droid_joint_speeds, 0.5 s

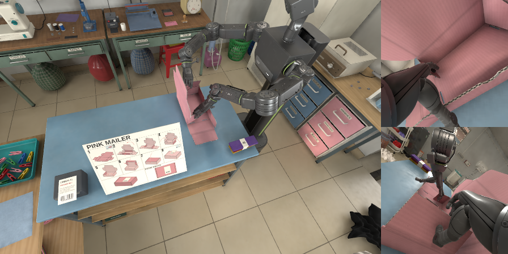R joints 76 38 -81 79 119 -54 -57, 573 -77 943, 4 23 -97, 13 96 23, 27, tips 14 11 91, 13 65 91, 5 37 63, -9 35 56, -18 33 50. L joints 96 28 -119 102 59 -61 93, 525 84 858, -17 -2 -98, -98 -10 17, 81, tips 11 31 89, 17 -110 90, 3 -111 91, -11 -111 88, -26 -105 69. Torso joints 706. Base. Camera 870 713 1777, -21 -50 -84, -95 30 6

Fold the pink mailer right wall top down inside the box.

[-0.08, -0.10, -0.08, -0.08, -0.01, 0.13, -0.07, 0.72, 0.003, 0.004, -0.004, 0.000, 0.000, 0.000, 0.000, -0.002, 0.000, 0.000, 0.000, 0.000, 0.000, 0.000, 0.000, 0.00, 0.00, 0.00, 0.00, 0.00, 0.00, 0.00, 0.00, 0.000, 0.000, 0.000, 0.000, 0.000, 0.000, 0.001, 0.002, 0.001, 0.000, 0.000, 0.000, 0.000, 0.000, 0.000, 0.001, 0.000, 0.000, 0.000]
